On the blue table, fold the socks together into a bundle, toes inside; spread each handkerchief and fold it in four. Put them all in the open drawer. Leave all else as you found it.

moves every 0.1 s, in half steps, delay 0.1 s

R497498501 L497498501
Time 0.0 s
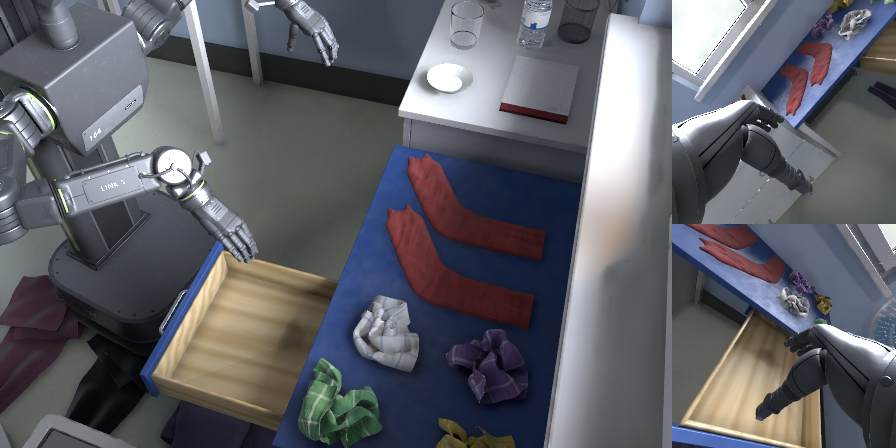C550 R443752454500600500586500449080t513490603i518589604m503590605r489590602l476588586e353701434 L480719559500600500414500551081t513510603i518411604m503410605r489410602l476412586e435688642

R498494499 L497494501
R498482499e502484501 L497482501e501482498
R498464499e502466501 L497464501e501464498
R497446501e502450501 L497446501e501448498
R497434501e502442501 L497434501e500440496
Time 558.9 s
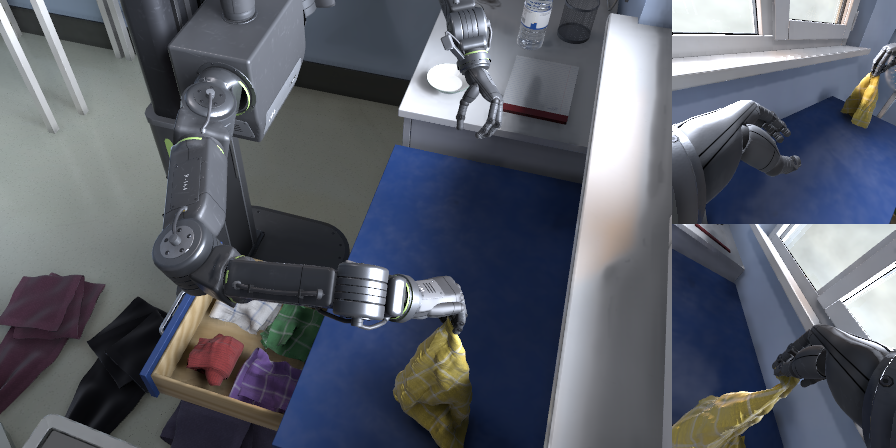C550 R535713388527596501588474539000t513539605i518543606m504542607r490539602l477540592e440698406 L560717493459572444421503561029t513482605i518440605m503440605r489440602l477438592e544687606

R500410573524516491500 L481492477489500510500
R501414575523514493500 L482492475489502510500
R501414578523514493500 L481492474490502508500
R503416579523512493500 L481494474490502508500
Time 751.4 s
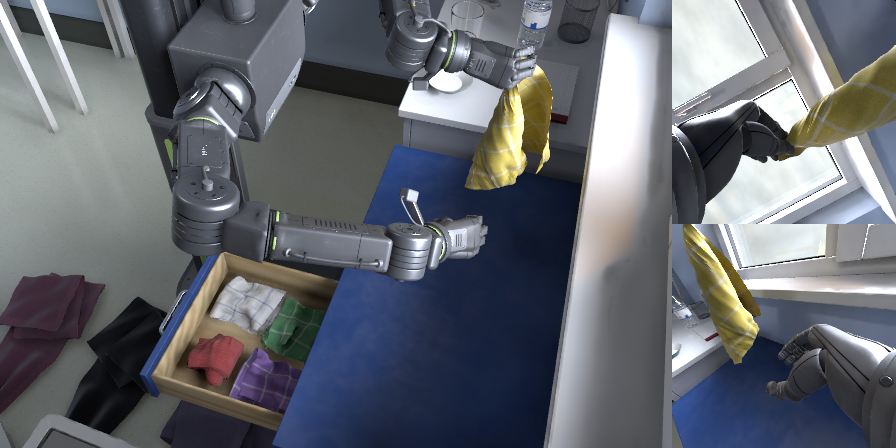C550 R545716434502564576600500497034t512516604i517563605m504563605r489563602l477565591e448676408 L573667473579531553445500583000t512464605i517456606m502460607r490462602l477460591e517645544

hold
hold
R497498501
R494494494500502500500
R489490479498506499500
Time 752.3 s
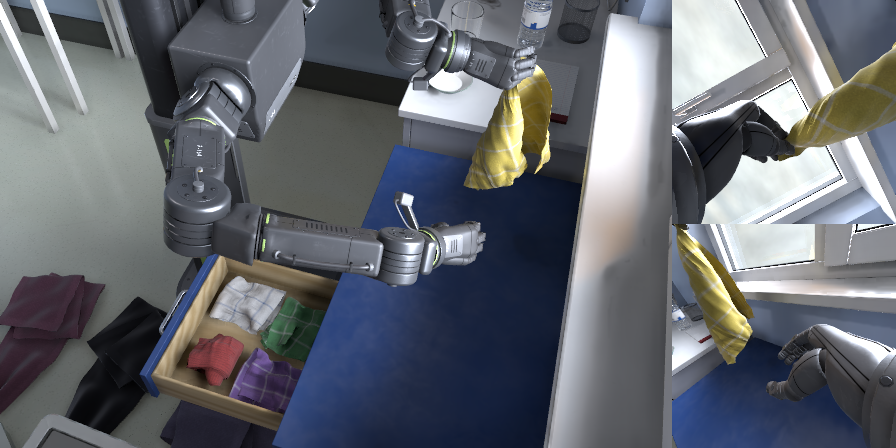C550 R543714428507565575600499492034t512516604i517563605m504563605r489563602l477565591e444677408 L573667473579531553445500583000t512464605i517456606m502460607r490462602l477460591e517645544

R442470392499534497500e429512496
R434474386504538498500e424522498
R427482387508538495500e421536498
R425494393515538495500e425548501
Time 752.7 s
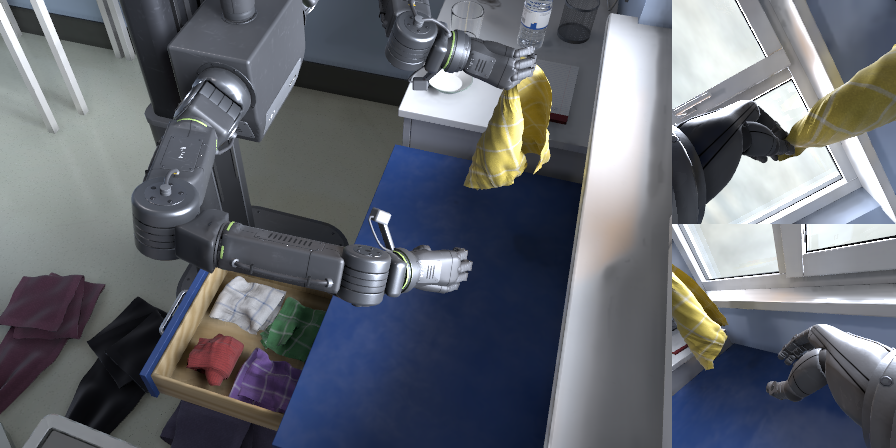C550 R535709411521565573597498474034t512516604i517563605m504563605r489563602l477565591e432678408 L573667473579531553445500583000t512464605i517456606m502460607r490462602l477460591e517645544

R429506405519538495500e434566500
R442522422525534494500e447582502
R460536443529528495500e464592501
R484546469534522495500e487600502 Le498502496
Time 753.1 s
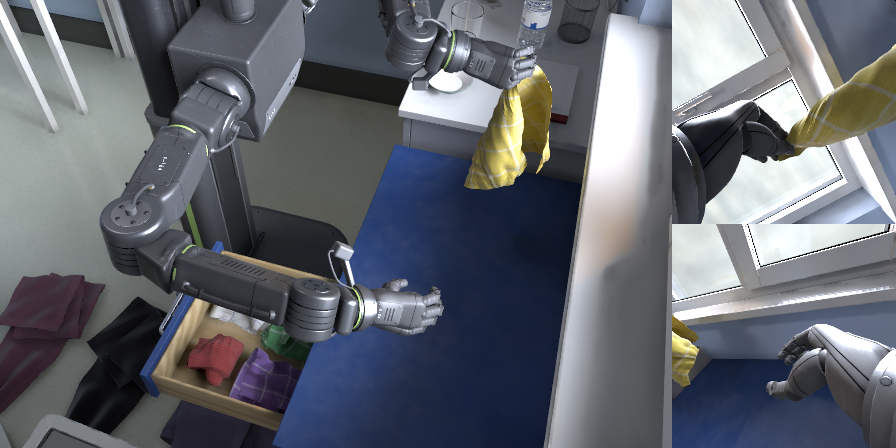C550 R524709393539557572589499453034t512516604i517563605m504563605r489563602l477565591e420688408 L573667473579531553445500583000t512464605i517456606m502460607r490462602l477460591e517645544

R511552493535514496500e513602501
R543548522534506495500
R574544548531498496500
R602534570525492497500e591588504
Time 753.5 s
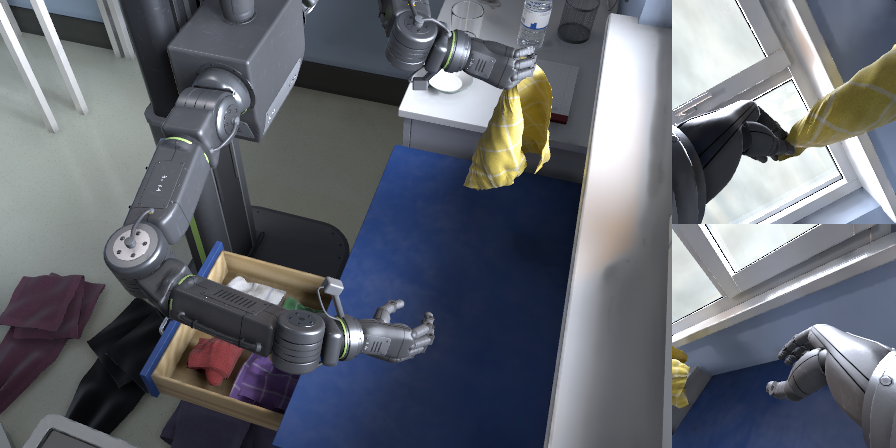C550 R524717390548541578583506445034t512516604i517563605m504563605r489563602l477565591e420704408 L573667473579531553445500583000t512464605i517456606m502460607r490462602l477460591e517645544

R627520592520486498500e615574507
R646506613513482498500e634554512
R656488631504480498500e646538519
R658472644495480497500e649518526
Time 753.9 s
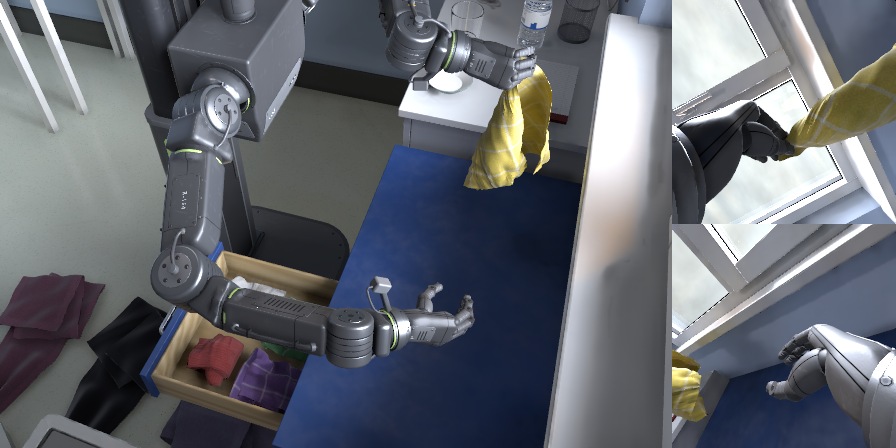C550 R543722403543530585587512452034t512516604i517563605m504563605r489563602l477565591e437717409 L573667473579531553445500583000t512464605i517456606m502460607r490462602l477460591e517645544

R649456651487480494500e645498531
R633444650483482494500e636482534
R614438643480484495500e621470537
R593438628480486495500e603462535
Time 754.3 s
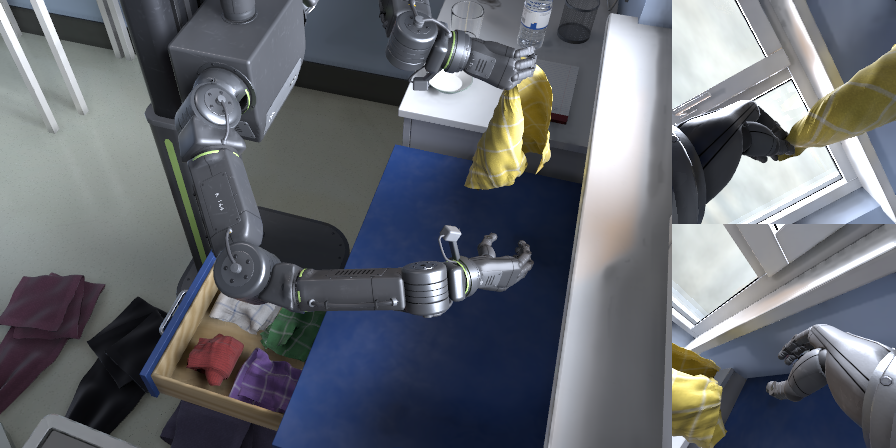C550 R568717426533533589592509463034t512516604i517563605m504563605r489563602l477565591e461719413 L573667473579531553445500583000t512464605i517456606m502460607r490462602l477460591e517645544

R572444608481490493500
R551452585484492492500
R532466559487494494500
R516478536
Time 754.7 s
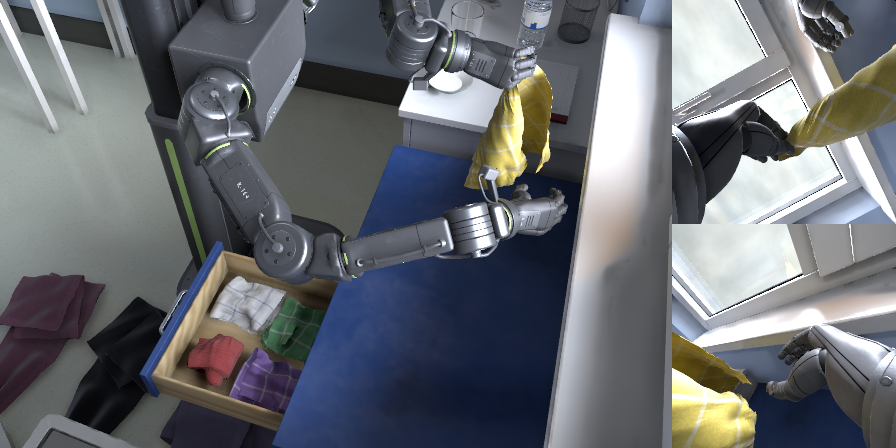C550 R582708445527541587595502469034t512516604i517563605m504563605r489563602l477565591e476713418 L573667473579531553445500583000t512464605i517456606m502460607r490462602l477460591e517645544

hold
hold
hold
R499498502
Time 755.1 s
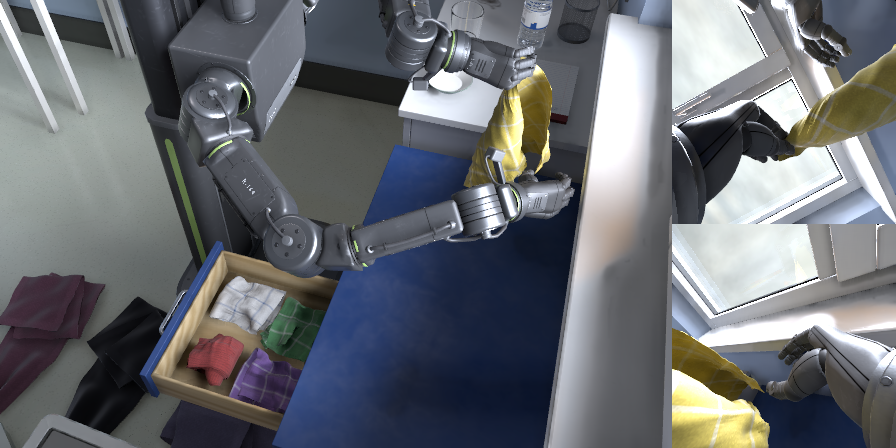C550 R584706449526544586596500471034t512516604i517563605m504563605r489563602l477565591e479711420 L573667473579531553445500583000t512464605i517456606m502460607r490462602l477460591e517645544

hold
R500500504
R498504511500502500500
R497512517500504500500
R498520527500506500500
R499526537500506500500
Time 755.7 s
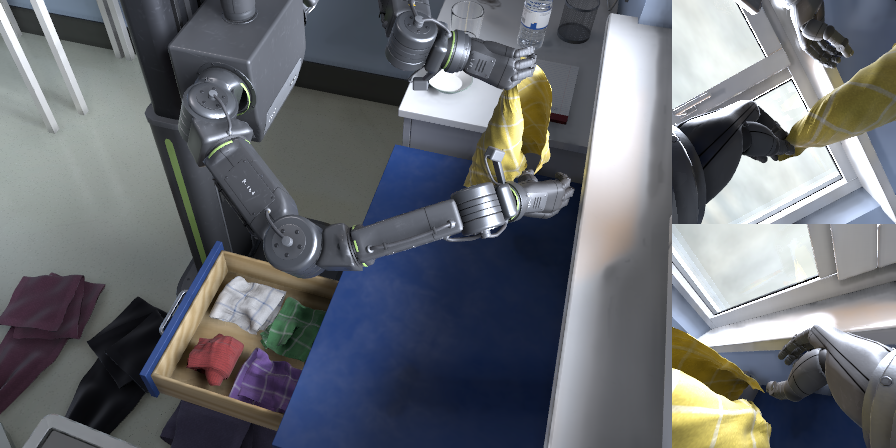C550 R584707450527544586595500470034t512516604i517563605m504563605r489563602l477565591e478712420 L573667473579531553445500583000t512464605i517456606m502460607r490462602l477460591e517645544

R503528544
R507528546
R511526547
R512522545
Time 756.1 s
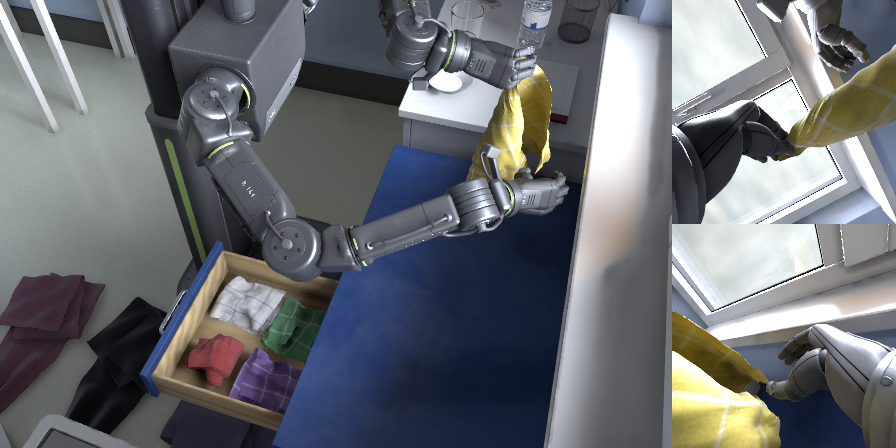C550 R585711456529544585594500467034t512516604i517563605m504563605r489563602l477565591e478714420 L573667473579531553445500583000t512464605i517456606m502460607r490462602l477460591e517645544

R511518540e513502510
R508512533
hold
hold
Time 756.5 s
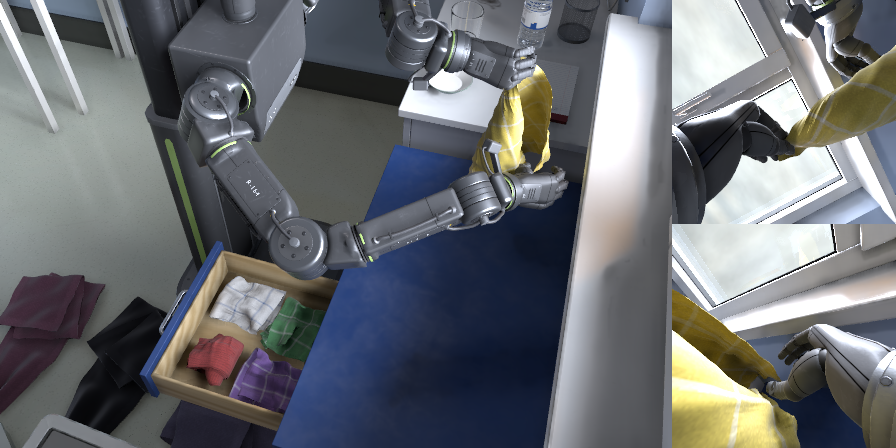C550 R587715462529544585594500467034t512516604i517563605m504563605r489563602l477565591e480715422 L573667473579531553445500583000t512464605i517456606m502460607r490462602l477460591e517645544

hold
hold
Rt500504500i500497500m500497500r500497500l500496500
Rt500506500i500495500m500495500r500495500l500494500
Rm500495500r500495500
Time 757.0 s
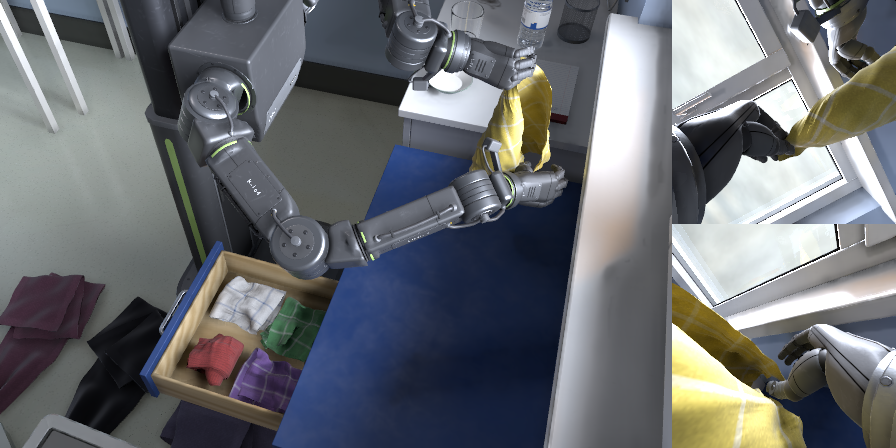C550 R587715463529544585594500467031t512517605i517561605m504561605r489562602l477563591e480715422 L573667473579531553445500583000t512464605i517456606m502460607r490462602l477460591e517645544

Rt500505500i500495500m500495500r500495500l500495500
Rt500504500i500495500m500495500r500495500l500495500
Rt500504500i500495500m500495500r500495500
Rt500504500i500495500m500495500r500495500l500495500
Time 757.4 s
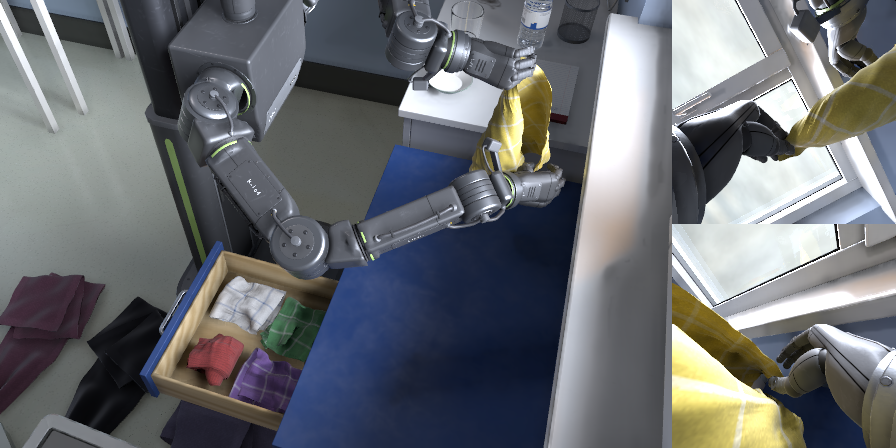C550 R587715463529544585594500467019t513523605i517555605m504555605r489555602l477556591e480715422 L573667473579531553445500583000t512464605i517456606m502460607r490462602l477460591e517645544

Rt500504500i500495500m500495500r500495500l500496500
Rt500504500i500495500m500495500r500495500l500496500
Rt500505500i500495500m500495500r500495500l500496500
Rt500505500i500495500m500495500r500495500l500496500
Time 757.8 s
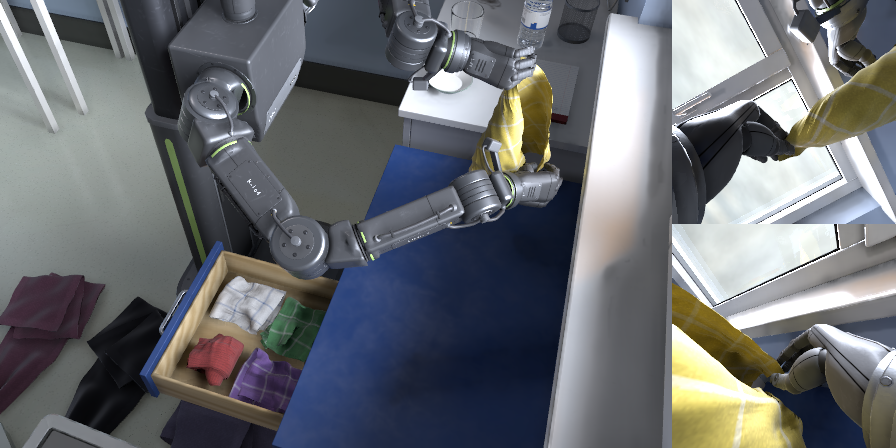C550 R587715463529544585594500467008t513528605i517549605m504549605r489549602l477552591e480715422 L573667473579531553445500583000t512464605i517456606m502460607r490462602l477460591e517645544

Rt500505500i500494500m500495500r500495500l500496500
Rt500505500i500494500m500495500r500495500l500496500
Rt500505500i500494499m500495500r500495500l500496500
Rt500506500i500493498m500494500r500495500l500496500
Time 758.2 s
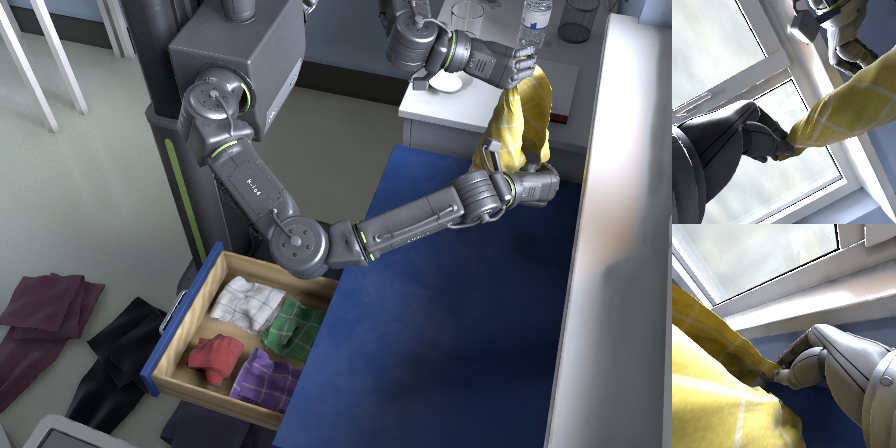C550 R587715463529544585594500467000t513532605i518544606m504543606r489543602l477547591e480715422 L573667473579531553445500583000t512464605i517456606m502460607r490462602l477460591e517645544

Rt500508499r500495500l500496500
Rt501509498m500498499l500495500
Rt502517494i499491497m500495497
Rt503524490i498488494m501493495
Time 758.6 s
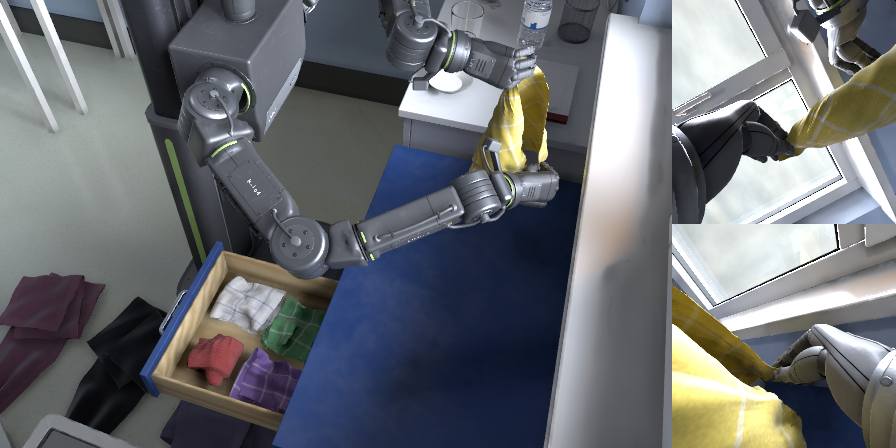C550 R587715463529544585594500467000t512533606i518542605m503541607r489538602l476542592e480715422 L573667473579531553445500583000t512464605i517456606m502460607r490462602l477460591e517645544

Rt504526489i498486494
Rm501492496
hold
hold
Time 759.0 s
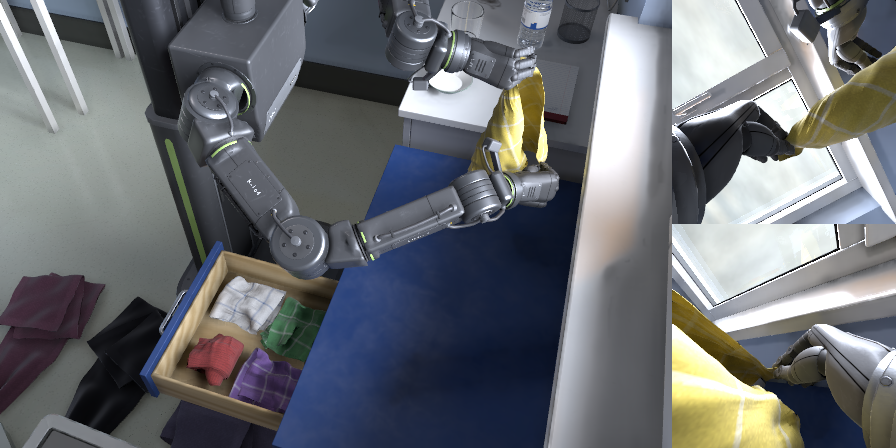C550 R587715463529544585594500467000t511536605i518541605m504541606r489538602l477540591e480715422 L573667473579531553445500583000t512464605i517456606m502460607r490462602l477460591e517645544

hold
hold
hold
hold
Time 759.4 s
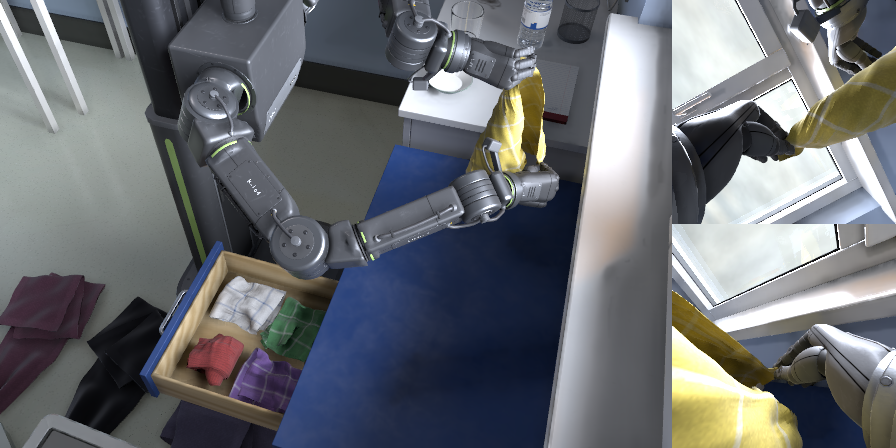C550 R587715463529544585594500467000t511536605i517541605m503541606r489538602l477540591e480715422 L573667473579531553445500583000t512464605i517456606m502460607r490462602l477460591e517645544

hold
hold
hold
hold
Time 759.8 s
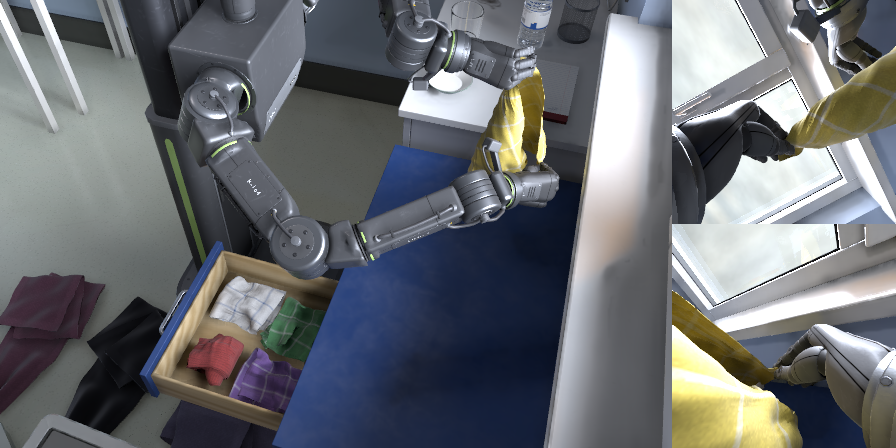C550 R587715463529544585594500467000t511536605i517541605m503541606r489538602l477540591e480715422 L573667473579531553445500583000t512464605i517456606m502460607r490462602l477460591e517645544

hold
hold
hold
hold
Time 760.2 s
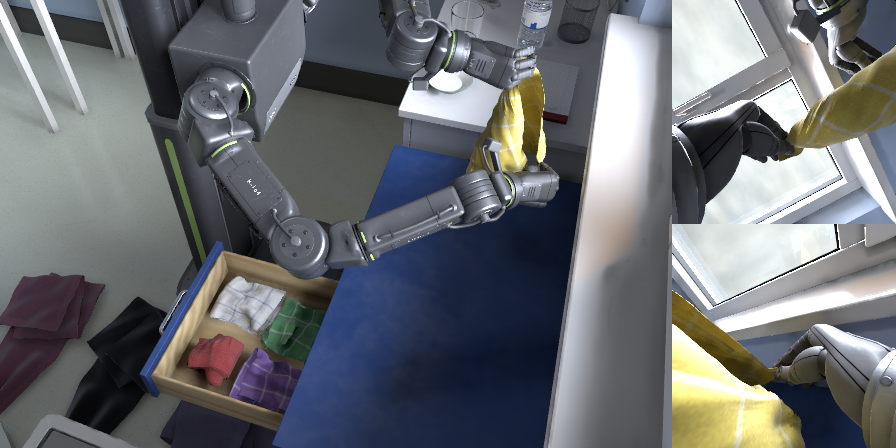C550 R587715463529544585594500467000t511536605i517541605m503541606r489538602l477540591e480715422 L573667473579531553445500583000t512464605i517456606m502460607r490462602l477460591e517645544

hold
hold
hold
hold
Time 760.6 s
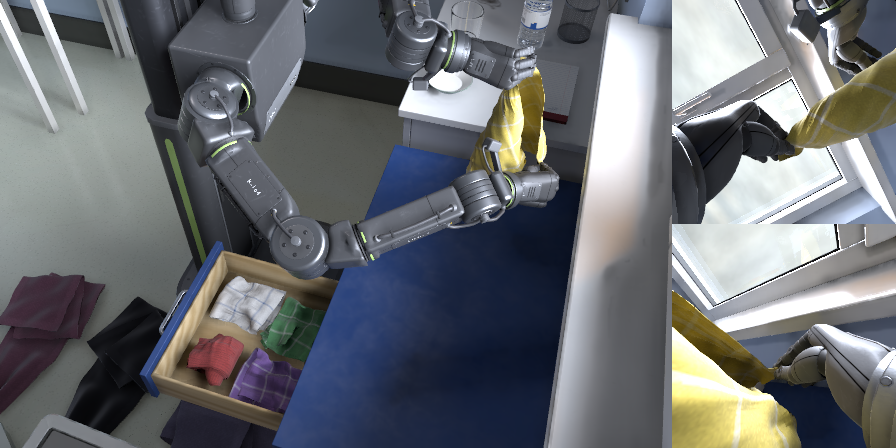C550 R587715463529544585594500467000t511536605i517541605m503541606r489538602l477540591e480715422 L573667473579531553445500583000t512464605i517456606m502460607r490462602l477460591e517645544

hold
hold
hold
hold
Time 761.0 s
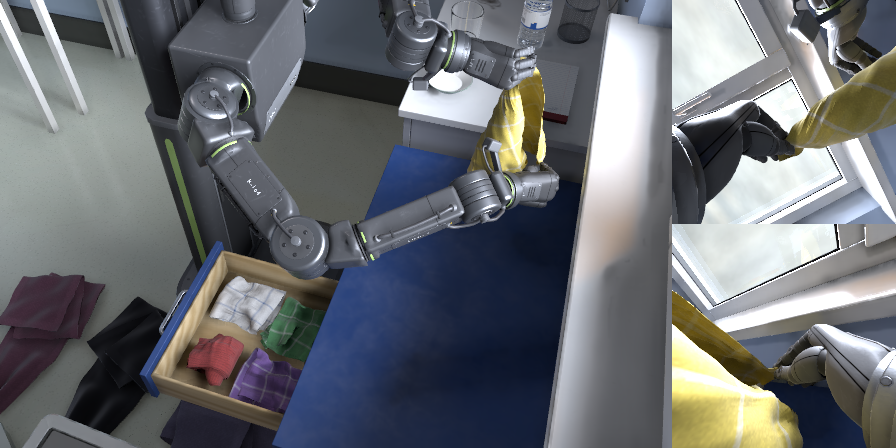C550 R587715463529544585594500467000t511536605i517541605m503541606r489538602l477540591e480715422 L573667473579531553445500583000t512464605i517456606m502460607r490462602l477460591e517645544

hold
R493498496496500500500 L498500503500506500500
R488498485493500500500 L495502504500514500500e519502523
R479498473491498499500 L492506505501526498500e533504542
R473496464488496500500 L490510508501534498500e544508555
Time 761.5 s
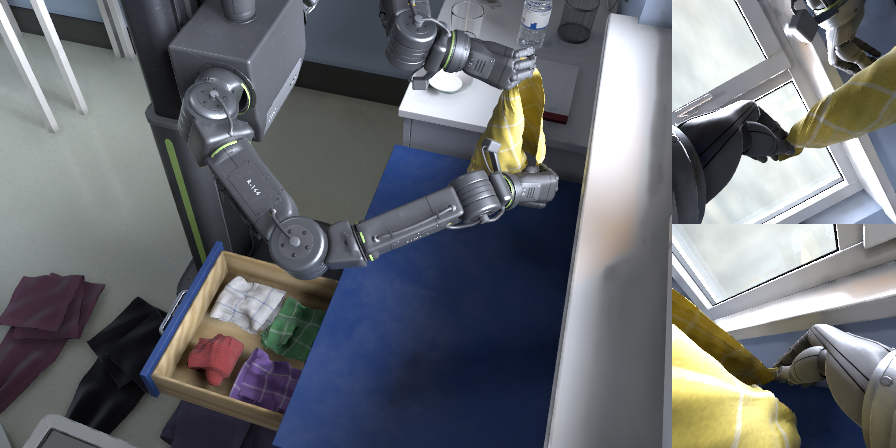C550 R586715462529545584594500467000t511536605i517541605m503541606r489538602l477540591e479715421 L573667473581530550447500585000t512464605i517456606m502460607r490462602l477460591e518645545

R469496460486496501500 L490512508501538498500e536500560
R466496456484496499500 L490512508501538498500e531496561
R465494457484496499500 L489512507499540497500e525496558
R464496459484496499500 L489514507499540497500
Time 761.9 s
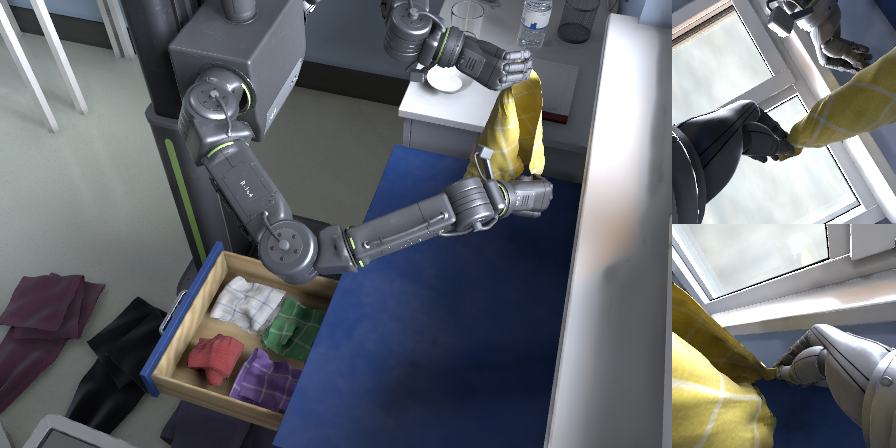C550 R582715456528551581595497469000t510536605i517541605m503541606r489538602l477540591e475714418 L572669473590529534465500594000t512464605i517457606m502460607r490462602l477460591e524645555

R466496460484496499500 L489516507501540498500
R466496463484496499500 L490518508501540498500
R468496464484496499500 L490518508501540498500
R467496466483496501500 L490518508499540497500
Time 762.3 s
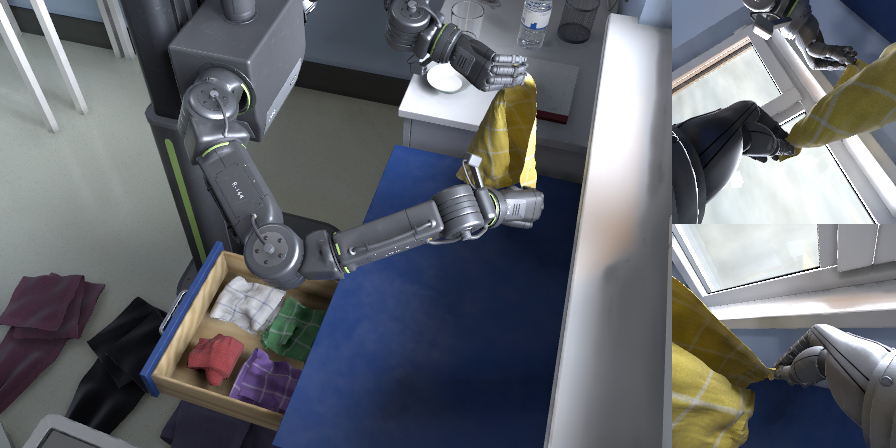C550 R576715448527558577596494471000t510536605i517541605m503541606r489538602l477540591e470712415 L570672473595528512487500599000t512464606i517457606m502460607r490462602l477460591e528645565

R468494468483496501500 L490518508499540497500
R468494468484496499500 L490518508499540497500
R468494471482496498500 L490520508499540497500e526526553
R468496471482496498500 L493520507499540497500e523528550
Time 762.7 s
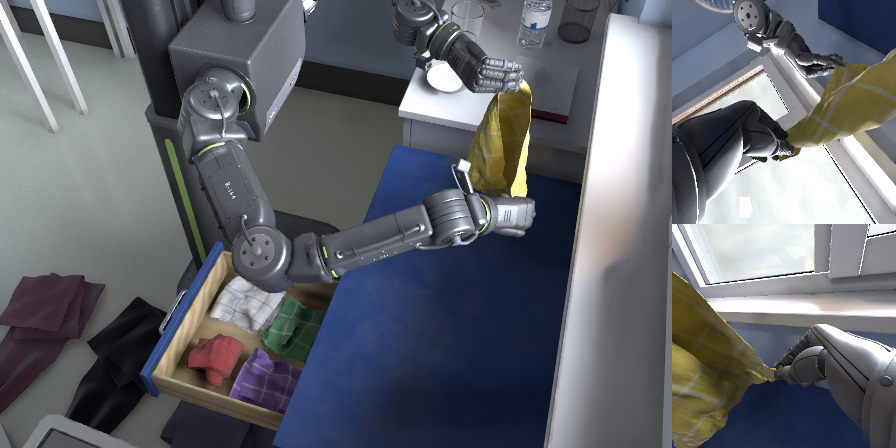C550 R571715442525565572596492474000t510536605i517541605m503541606r489538602l477540591e466710413 L569675473596526491510500600000t512465606i517457606m502460607r490462602l477460591e533649574

R467496473481496500500 L493522507499540497500e524532548
R466496475483498501500 L493524507499540497500e524538545
R467496477483498501500 L493526507498540496500e525540544
R467496477484498499500 L493526507498540496500
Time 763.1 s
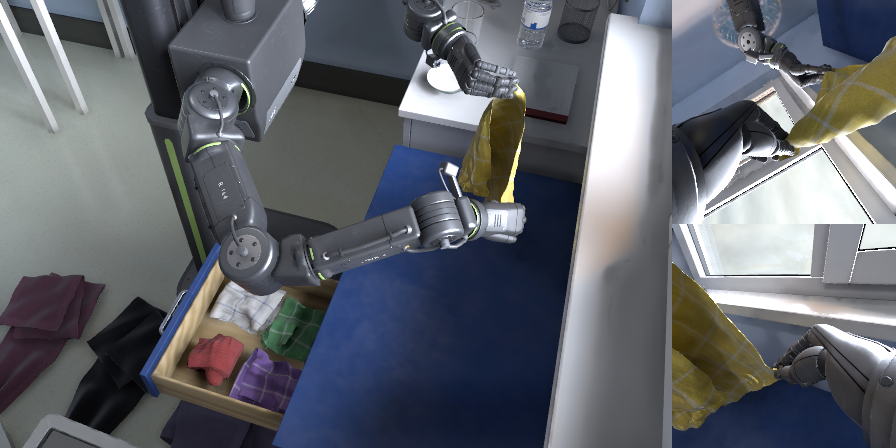C550 R566714437524572565597489477000t510536605i517541605m503541606r489538602l477540591e461709411 L568679473592524469532500595000t512465606i517457606m502460606r490462602l477460591e536653582

R468494480482496498500 L494526506498540496500
R468494480482498498500 L492528505499540497500
R468494480481498500500 L492530505498540499500
R468494480481498500500 L492530505497540498500
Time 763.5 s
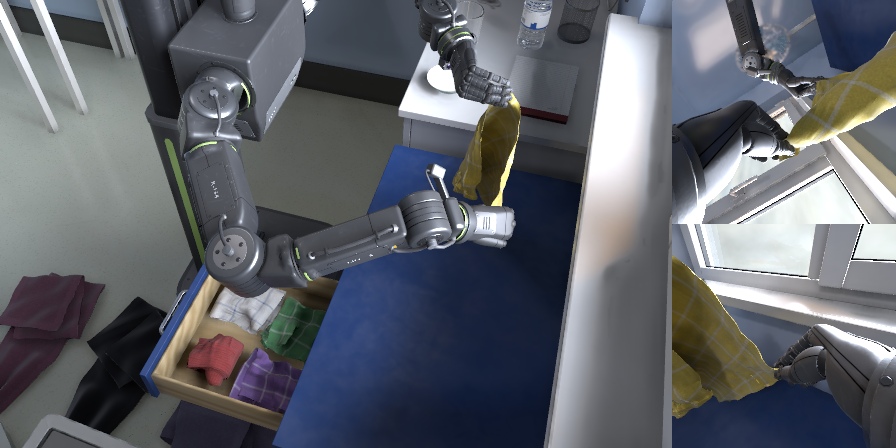C550 R561714433523578559597487479000t510536605i517541605m503541606r489538602l477540591e456707409 L566683473583522449553500585000t512465606i517457606m502460606r490462602l477460591e540660589

R468494483481498500500 L494530506497540498500
R470494484481498500500 L495532504497542498500
R469494486479498499500 L495532504498540496500
R471494487479498499500 L495534504497540498500
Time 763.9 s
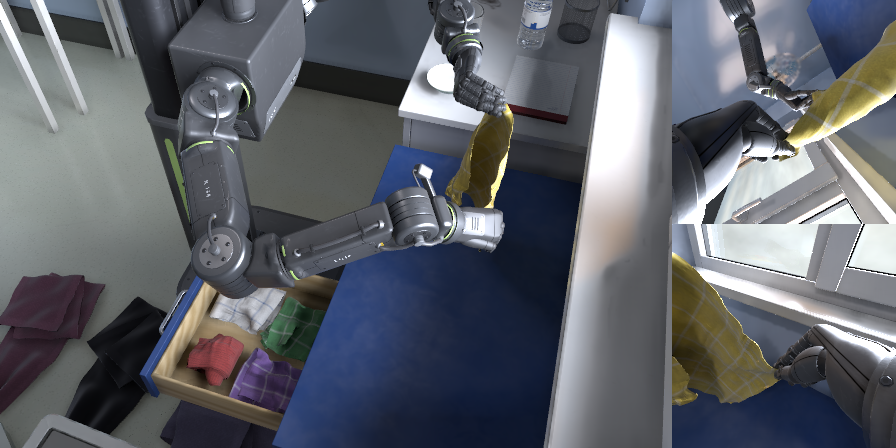C550 R556714429523583550597484481000t510536605i517541605m503541606r489538602l477540591e452705408 L565688473569520431570500571000t512465606i517457606m502460606r490462602l477460591e543667592

R471492487479498499500 L494534506497540498500
R472490488479498499500 L494534506497540498500
R472486488478498498500 L494536506497540498500
R473484490476498497500 L493538503497540498500
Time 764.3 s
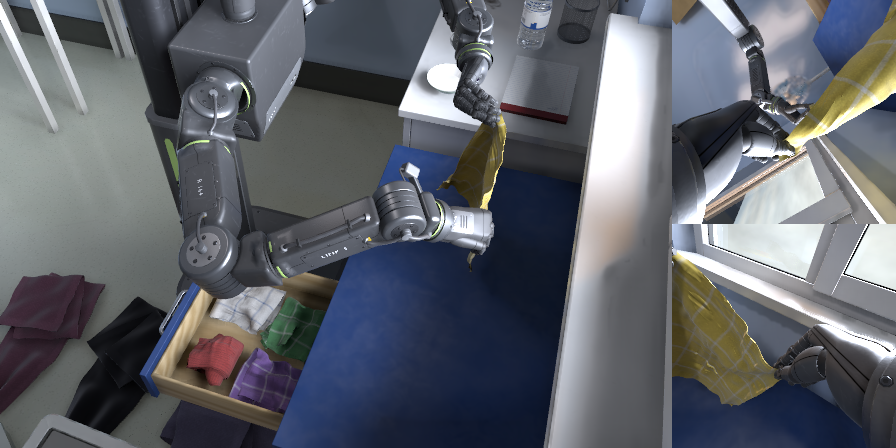C550 R551713426523589540597482484000t510536605i517541605m503541606r489538602l477540591e447703407 L564694472552518417585500553000t512465606i517457606m502460606r490462602l477460591e545673593

R473482490476498497500 L493540503497540498500
R475482491476500497500 L493542503497540498500
R475480491474500496500 L493544503496540500500
R475480494475500494500 L495544504496540500500
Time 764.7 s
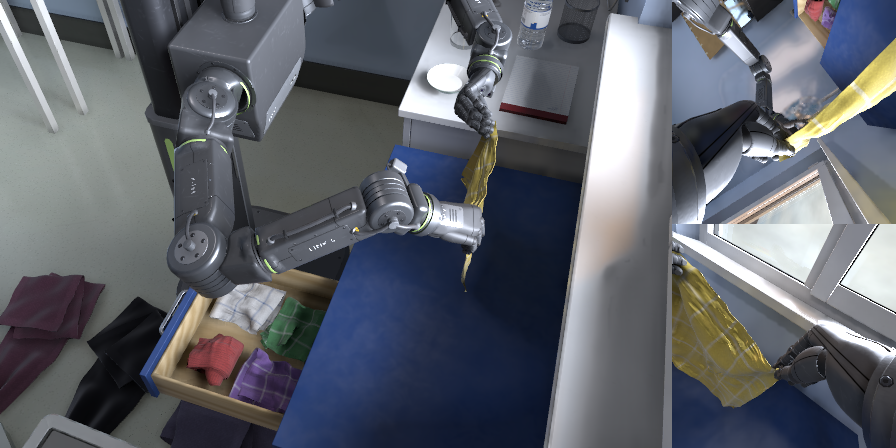C550 R547711424524593528597478488000t510536605i517541605m503541606r489538602l477540591e444701406 L562701472532516407595500533000t512465606i517457606m502460606r490462602l477460591e547679590

R479482496479500496500 L495536504497534501500
R483486497483500497500 L496528502498526499500
L496516502
R494494501
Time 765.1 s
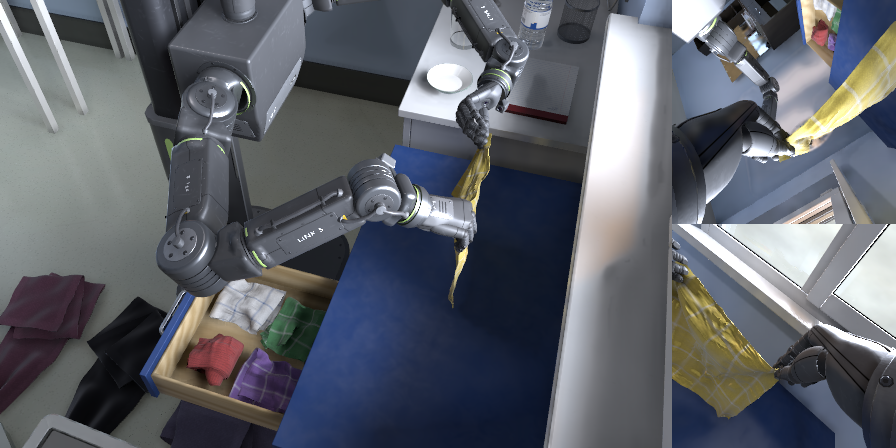C550 R544708422527595516596475490000t510536605i517541605m503541606r489538602l477540591e440699406 L561707472513514402599500513000t512465606i517457606m502460606r490462602l477460591e548685584

hold
hold
hold
hold
